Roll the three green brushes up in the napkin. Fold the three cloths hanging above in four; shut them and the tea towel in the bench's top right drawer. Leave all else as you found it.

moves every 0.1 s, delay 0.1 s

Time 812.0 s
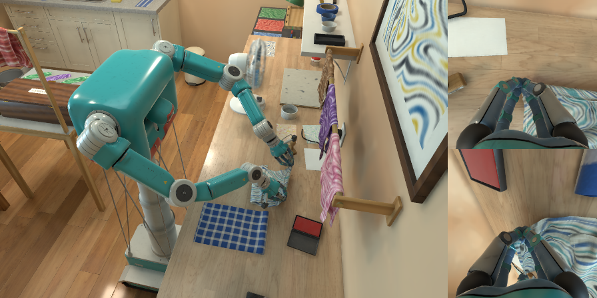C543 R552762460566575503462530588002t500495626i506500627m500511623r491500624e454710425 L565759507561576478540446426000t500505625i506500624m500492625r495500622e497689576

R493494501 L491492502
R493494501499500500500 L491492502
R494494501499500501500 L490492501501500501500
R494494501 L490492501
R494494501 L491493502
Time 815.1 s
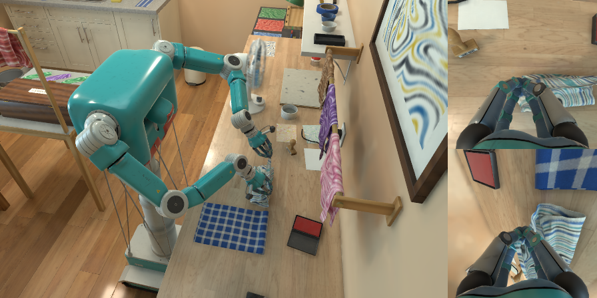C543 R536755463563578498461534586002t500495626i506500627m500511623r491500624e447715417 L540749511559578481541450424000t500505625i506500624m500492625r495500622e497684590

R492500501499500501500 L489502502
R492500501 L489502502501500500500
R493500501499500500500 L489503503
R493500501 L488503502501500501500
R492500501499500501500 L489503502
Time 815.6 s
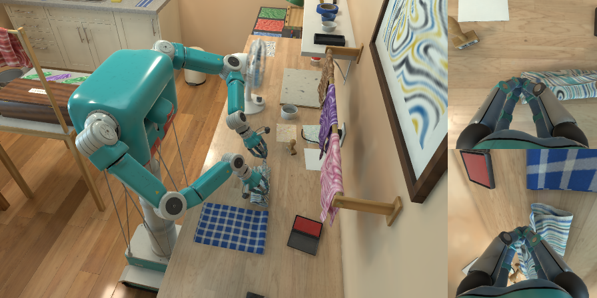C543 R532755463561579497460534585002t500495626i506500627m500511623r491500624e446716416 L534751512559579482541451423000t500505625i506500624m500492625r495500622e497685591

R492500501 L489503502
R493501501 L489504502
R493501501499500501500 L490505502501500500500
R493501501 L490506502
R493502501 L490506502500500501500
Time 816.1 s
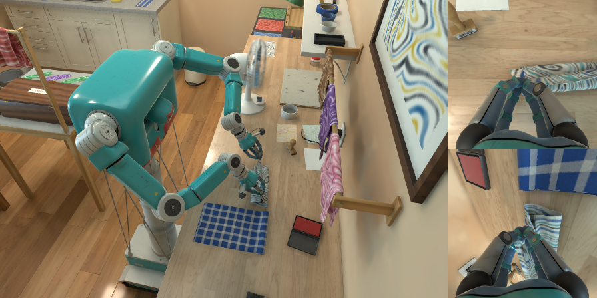C543 R528756464560580496459535584002t500495626i506500627m500511623r491500624e444717416 L529754513558579482542452423000t500505625i506500624m500492625r495500622e496687591

R493503501 L490507502
R493502501499500501500 L491507503
R493502501 L491508502
R493502501 L492508502501500501500
R493502500 L492508502
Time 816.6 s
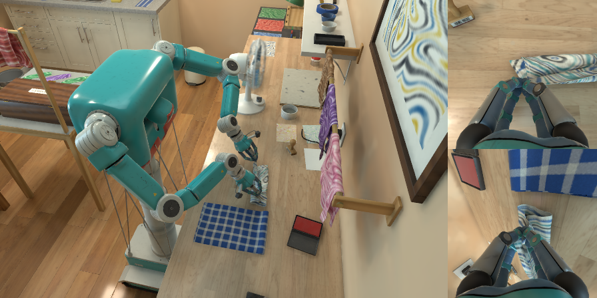C543 R525758465559580495458535584002t500495626i506500627m500511623r491500624e443718416 L524758514558580482542452423000t500505625i506500624m500492625r495500622e495690592

R494502500500500501500 L493507502
R495502501 L493507502
R496502501 L494507502500500501500
R496502500 L495508502
R495502500500500501500 L496508502500500501500
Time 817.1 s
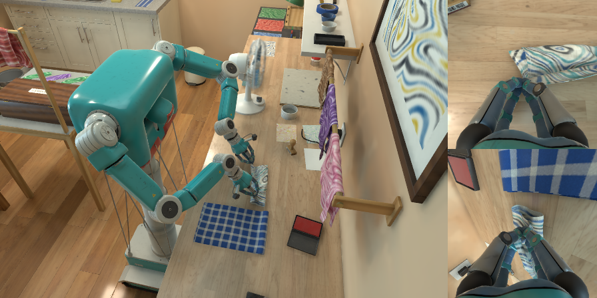C543 R522760465558581495458535584002t500495626i506500627m500511623r491500624e441719416 L521763515556581483543453422000t500505625i506500624m500492625r495500622e493693592

R495502500 L496508502
R496502500 L496508502
R496502500 L496508502
L498505502
R499500499
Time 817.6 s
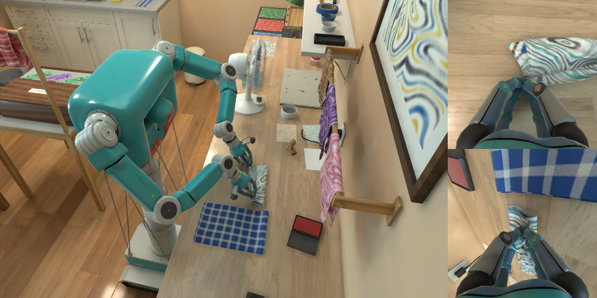C543 R520762466557582496458534584002t500495626i506500627m500511623r491500624e440720415 L519768515556581482543454422000t500505625i506500624m500492625r495500622e492696591

R500499499
hold
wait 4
L499499501501500500500
hold
hold
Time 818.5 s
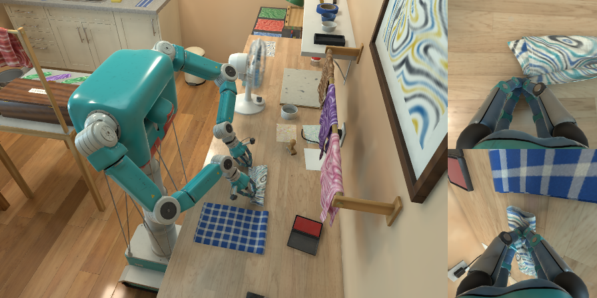C543 R520763466557582496458534584002t500495626i506500627m500511623r491500624e440720416 L518768515556581483543454422000t500505625i506500624m500492625r495500622e492696591

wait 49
R497499499500500501500 L500499501501500501500
R493500500500500502500 L500499501501500503500
R491500500501500502500 L500498501501500504500
R492501500501500502500 L500498501502500503500
R493502500500500503500 L500498501502500503500
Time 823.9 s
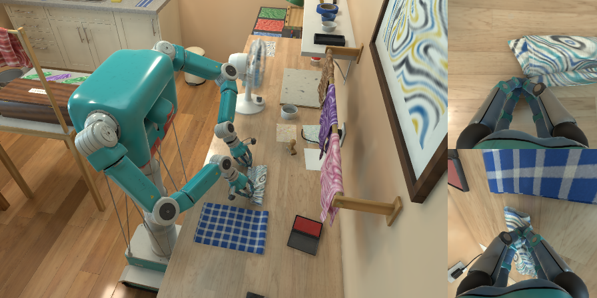C543 R517763466555583496457533584002t500495626i506500627m500511623r491500624e439721415 L518768515552584484545457422000t500505625i506500624m500492625r495500622e492695591

R493503501499500504500 L499499501502500503500
R494503501500500504500 L500498501502500503500
R495502501500499503500 L500498501502501504500
R495503500500499504500 L500498500501501504500
R496503500500500505500 L499499500501500503500
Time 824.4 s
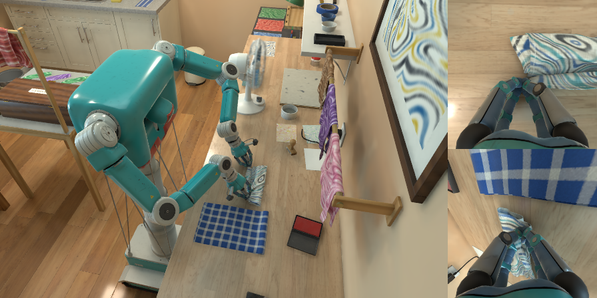C543 R514766466550586496454530583002t500495626i506500627m500511623r491500624e439721415 L518768515547587486546462420000t500505625i506500624m500492625r495500622e494693590

R497502500499500505500 L499499500501500503500
R498502501499500504500 L499498500502500503500
R498501500500500503500
hold
R499498500
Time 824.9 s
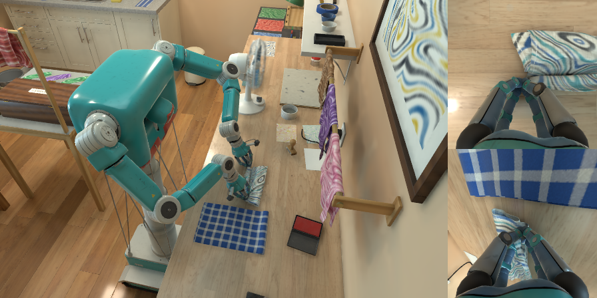C543 R513768466543590496452527583002t500495626i506500627m500511623r491500624e440721416 L518768515543590488548466419000t500505625i506500624m500492625r495500622e494692589

hold
hold
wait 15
R499499500500500502500 L499499501501500503500
R498498500499500505500t500514491i481500488m500486492r516500490 L498499501502500505500t500487491i484500489m500518488r512500492
R498498501499500506500t500501496i495500494m500495496r505500495 L498498500502500505500t500499496i496500495m500506494r502500497
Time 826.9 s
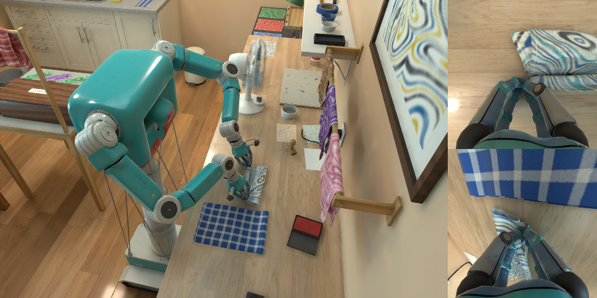C543 R513767466542590496451526583002t500495626i506500627m500511623r491500624e440720417 L518769515541590489549468419000t500505625i506500624m500492625r495500622e495692589

R497499501500499506500t500490499i510500497m500504499r495500498 L498499500502500505500t500510499i507500498m500495497r492500500
R497499501500499506500t500489498i511500496m500506500r493500499 L498498500502500506500t500511499i509500500m500492499r490500502
R498498500499500506500t500489499i511500497m500507501r492500500 L497498500502500506500t500507499i510500500m500492499r489500502
R498498501499500506500t500495499i506500499m500504501r495500501 L497498500502500505500i506500501m500495500
R498499501500500506500t500497500i505500501m500503501r496500501 L497499500502500505500t500503499i504500500m500496500
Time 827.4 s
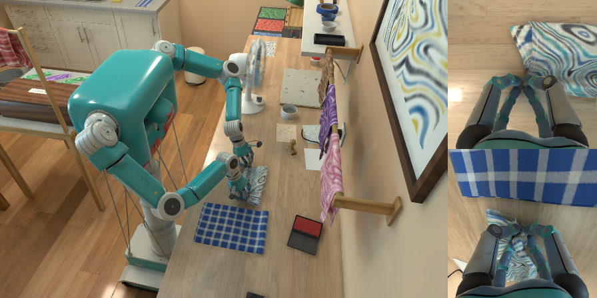C543 R512767467532595495448522583018t500484623i514500623m500516623r485500623e444718419 L517769516532594492552476418016t500515623i514500623m500486623r486500623e496690587

R496499501501500507500t500498500m500503500r497500500 L496499501502500506500t500502500
R493499502501500507500 L495499501502500507500t500502500
R492499502501500507500 L494499501502501508500
R493499502502500507500i501500500 L494499502501500508500
R493500501502500508500 L493500502501500507500
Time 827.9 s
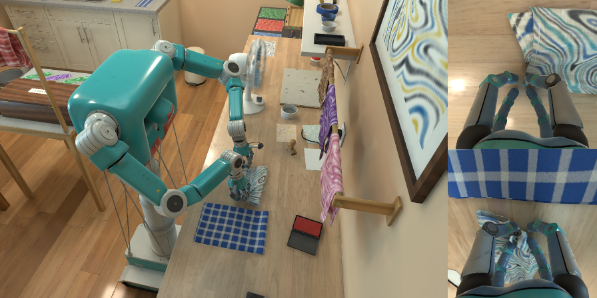C543 R509768467520598496446514583025t500481623i519500623m500520623r481500623e446717421 L515769516520598496554486417022t500518623i517500623m500482623r482500623e496689585

R492500501501500508500t500499500i502500499m500501500r499500500 L493500502502500507500t500501500i501500500m500499500r499500500
R490499502501500505500i501500500 L493498502501500506500
R488498503501500503500i501500500 L493496502
R487498503500500502500 L492496502501500502500
R487497502500500502500t500497500i502500500m500502500r498500500 L492496502501500502500t500503500i504500500m500497500r497500500
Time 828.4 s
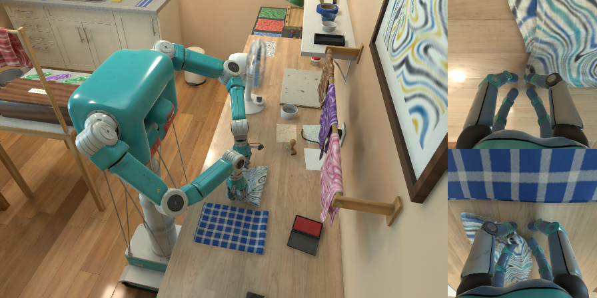C543 R505768468509600499445506583027t500480623i520500623m500521623r480500623e446717421 L511769517509600498555493417024t500519623i518500623m500481623r481500623e496688585

R487491501 L492490504
R488484500500500499500t500498500 L491485507499500499500
R488481500499500497500 L491482507499500497500
R487481500499500497500t500498500i503500500m500503500r497500500 L490482508500500497500t500502500i502500500m500497500r497500500
R485481498499500497500 L490481509500500497500
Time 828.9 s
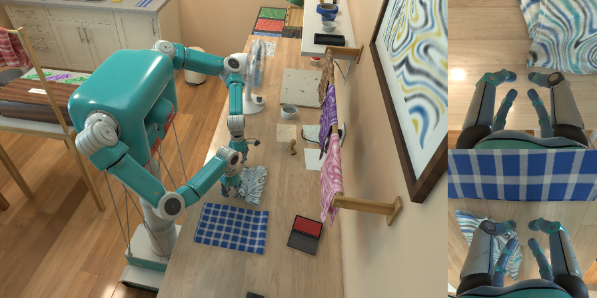C543 R498763469509600498445507583032t500477623i522500623m500522623r478500623e444718418 L507764520509600497555493417029t500521623i522500623m500479623r479500623e497686589

R484480495499500497500i502500500m500502500e491505491 L490482510499500496500t500502500
R483479495499500496500e491504490 L489482511499500495500
R484481495499500496500e495499487 L489482511499500496500
R490488497500500497500e499496490 L493488507
R496495499 L497496502500500499500
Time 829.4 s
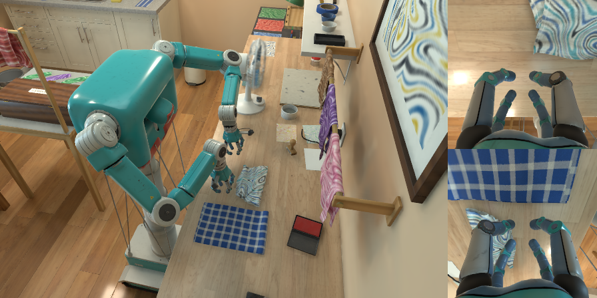C543 R490753467516599496445512583036t500475623i525500623m500525623r475500623e440719413 L502754525517599496554488417034t500524623i523500623m500476623r476500623e497681597

hold
hold
R504499499504504501500t500504500i496500500m500496500r503500500 L505499500497496502500t500497500i497500500m500503500r503500500
R509500497508507502500t500502499i496500499m500496499r504500499 L510499499494493504500t500497499i496500499m500504499r505500498
R512501496510509502500t500506498i490500497m500491497r509500497 L512500499493491505500t500498500i498500500m500502500r503500500
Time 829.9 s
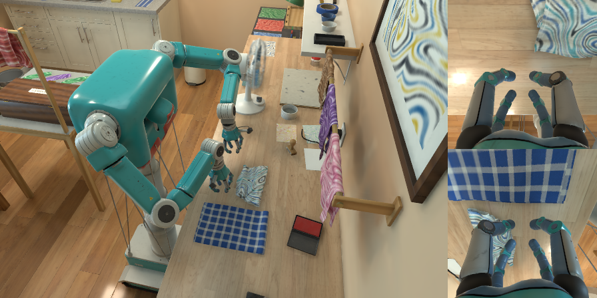C543 R490752466517599499447510584034t500476623i524500623m500524623r476500623e440719412 L502754525517598495556486418033t500523623i523500623m500477623r477500623e496680598

R512501496510509501500t500501500i499500500m500499500r501500500 L512500499492491505500t500497500i496500499m500504499r504500499
R511500497510509501500t500504499i495500498m500495498r505500498 L511501500492491504500t500494497i491500496m500509496r509500496
R510500497510509502500t500499502i503500502m500502502r498500502 L511500499492491504500t500499500i498500500m500502500r502500500
R510500497510509502500t500501500i497500500m500497500r502500500 L511500499493491504500t500502501i503500502m500497502r497500502
R511501496510509501500t500498501i502500501m500503501r497500501 L512500499493491505500
